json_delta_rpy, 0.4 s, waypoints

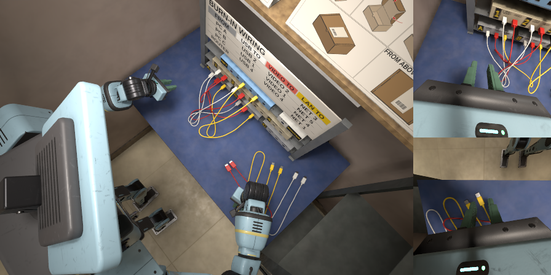R 400 -332 68, -29 -6 -95, -23 97 0, 26. L 514 243 185, 72 0 -70, -1 -100 0, 24. Base. Camera 285 -251 1166, 19 21 -96, 76 -65 0

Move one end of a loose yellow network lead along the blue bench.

{"right": {"position": {"x": -3.0, "y": -11.4, "z": -23.9}, "rotation": {"roll": 0.4, "pitch": -2.0, "yaw": 9.9}}, "left": {"position": {"x": 0.0, "y": -0.1, "z": 0.0}}, "base": {"forward": 0.1, "left": -0.1, "turn_left": 0.0}}
